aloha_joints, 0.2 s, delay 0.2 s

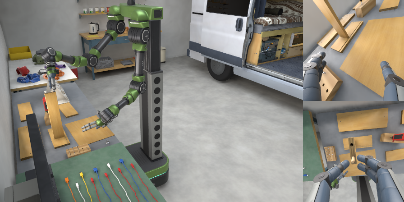R joints -22 49 67 36 -93 119, 688 95 409, 9 2 -100, 1 -100 -2, 18, tips 0 -18 146, 12 17 147, -12 16 146. L joints 25 -1 82 40 -100 -23, 499 228 105, 64 -52 -57, -77 -47 -43, 126, tips 0 75 145, 12 -74 147, -12 -74 147. Torso joints 750. Base. Camera 826 1773 1045, -43 -79 -43, -88 48 -1
[0.444, -0.017, 1.424, 0.699, -1.754, -0.398, 1.00, 0.000, 0.075, 0.145, 0.012, -0.074, 0.147, -0.012, -0.074, 0.147, -0.388, 0.855, 1.172, 0.627, -1.621, 2.085, 0.14, 0.000, -0.018, 0.146, 0.012, 0.017, 0.147, -0.012, 0.016, 0.146, 0.750, 0.000, 0.000, 0.000]

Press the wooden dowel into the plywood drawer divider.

[0.444, -0.017, 1.423, 0.699, -1.753, -0.398, 1.00, 0.000, 0.075, 0.145, 0.012, -0.074, 0.146, -0.012, -0.074, 0.147, -0.356, 0.938, 1.075, 0.653, -1.691, 2.106, 0.14, 0.000, -0.019, 0.146, 0.012, 0.018, 0.147, -0.012, 0.017, 0.146, 0.750, 0.000, 0.000, 0.000]
